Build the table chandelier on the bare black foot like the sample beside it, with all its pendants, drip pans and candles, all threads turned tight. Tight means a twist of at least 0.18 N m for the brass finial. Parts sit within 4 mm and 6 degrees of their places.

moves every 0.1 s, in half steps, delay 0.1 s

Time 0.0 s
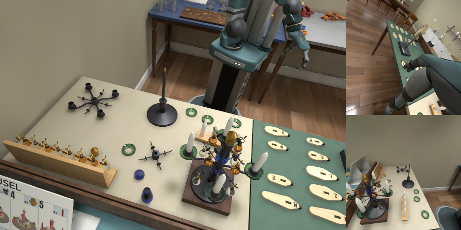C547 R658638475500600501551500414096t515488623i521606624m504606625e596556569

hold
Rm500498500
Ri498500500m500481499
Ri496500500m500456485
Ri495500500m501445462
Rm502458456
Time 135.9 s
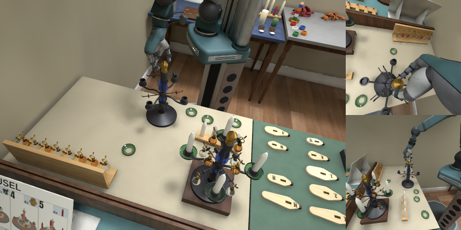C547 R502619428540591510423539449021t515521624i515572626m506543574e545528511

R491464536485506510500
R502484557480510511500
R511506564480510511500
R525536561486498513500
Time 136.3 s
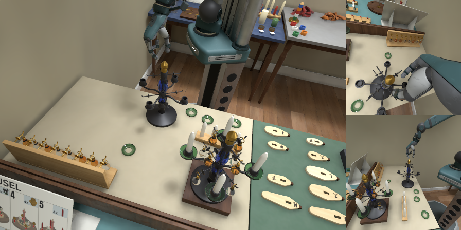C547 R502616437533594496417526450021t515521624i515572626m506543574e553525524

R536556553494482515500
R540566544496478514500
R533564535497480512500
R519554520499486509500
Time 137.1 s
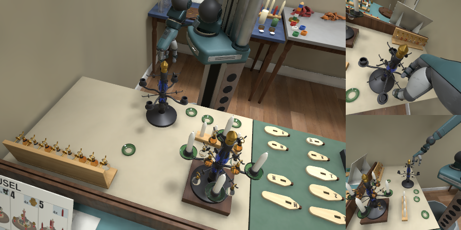C547 R510634448522597496424515437021t515521624i515572626m506543574e557524528

hold
R498500499
R497500498
hold
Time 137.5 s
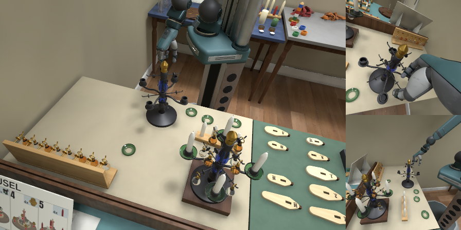C547 R509634448522597496424515437021t515521624i515572626m506543574e556524528

R497500498
hold
R498498499
R498498499
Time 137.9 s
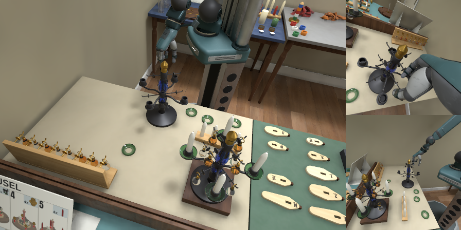C547 R509634447522597496424515437021t515521624i515572626m506543574e556524528

hold
hold
R500500500497502501500
R497500501
hold
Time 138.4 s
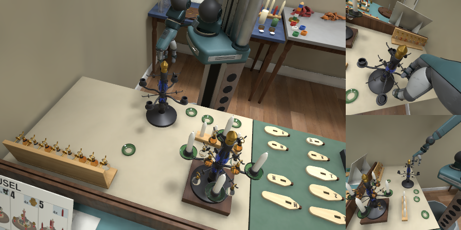C547 R509634447522597495423514437021t515521624i515572626m506543574e556524528

hold
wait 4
R500502500
hold
hold
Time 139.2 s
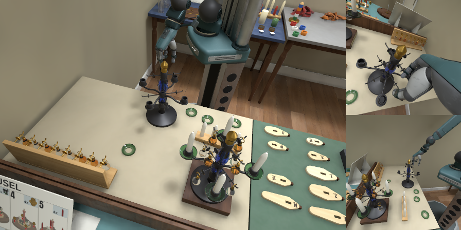C547 R508634447522597495423514437021t515521624i515572626m506543574e556524528

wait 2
R497498501501500498500i500501500
hold
R496498500
R498500499500500500500
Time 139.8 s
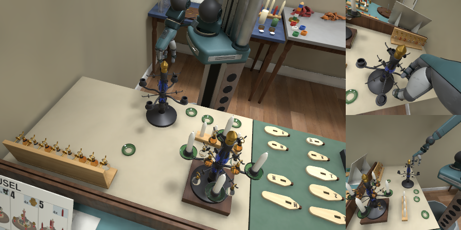C547 R508634447522597496423515438021t515521624i515572626m506543574e556524527

R498500499
hold
Ri499502500
hold
hold
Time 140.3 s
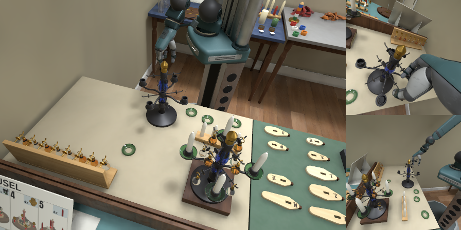C547 R508634447522597496423515438021t515521624i515572625m506543574e556524527

hold
R497500501
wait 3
R497502498
Ri499503500
R496502500
hold
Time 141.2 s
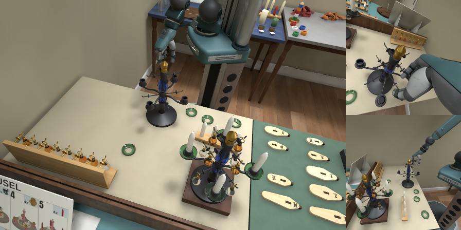C547 R507634447522598496423514438020t515521624i515570625m506543574e556524527

Ri499505500
hold
Ri499506500
R497500501501502498500i499506501
Ri499507501
hold
R496502500
hold
Ri498507501
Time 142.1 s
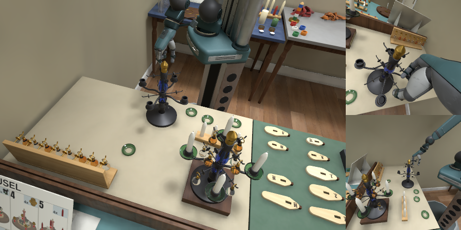C547 R507634447522597496423515438021t515521624i515571625m506543574e555524527

Ri498508501
hold
R498502499
R503500502i498509501
R510498503500498500500
R511488504
R508478502500498500500
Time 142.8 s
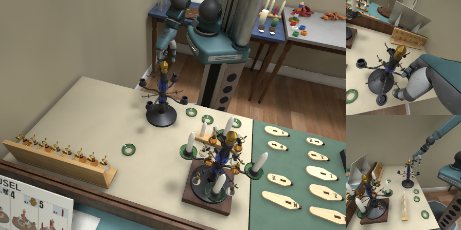C547 R509633448522597496424515437024t515521624i514577626m506543574e557524529

R504472500i500501500
R500474500i501495499
R500484500i501493499
hold
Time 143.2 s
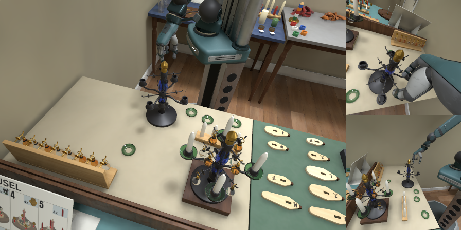C547 R509628448522597496424515437023t515521624i514575626m506543574e559524532

hold
hold
R477492517497516498500t500499500i501500500
R451486534493532496500
R428498544492544493500
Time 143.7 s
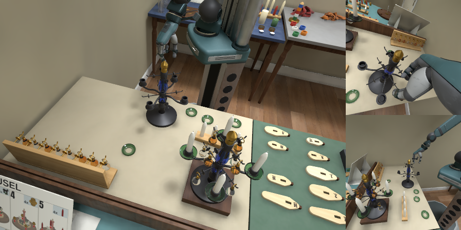C547 R506627449523597493420515442022t515521624i515573625m506543574e560524533

R413518547494550490500
R403532548495552488500
R402538550495552488500
R403538553494550490500i499500500
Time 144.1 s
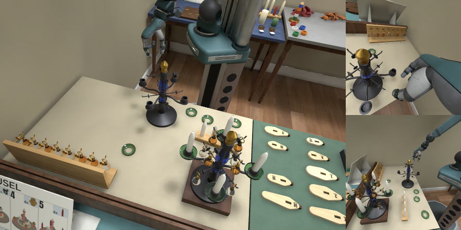C547 R490631458526594480406520473023t515520624i516573625m506543574e554524527

R403538553494550490500
R404538555494548490500
R404536555491548492500
R404534558490550494500
